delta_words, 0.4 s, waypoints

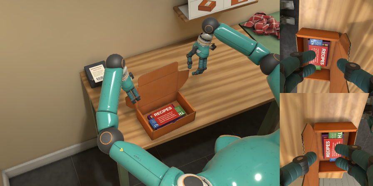R 226 1117 1074, -23 96 -15, 51 -2 -86, 27, tips 0 -24 144, 12 21 146, -12 21 146. L -57 1115 916, 23 97 11, -53 3 85, 32, tips 0 25 145, 12 -24 147, -12 -24 146. Base. Camera 1364, -2 77 64, 100 2 0

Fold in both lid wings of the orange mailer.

R left 26 down 3 away 34 tipaway 0 open 5t500498501i500503501m500503501 L left 15 down 2 away 43 tipaway 2 cw 1 open 1t500500500i500499500m500500500
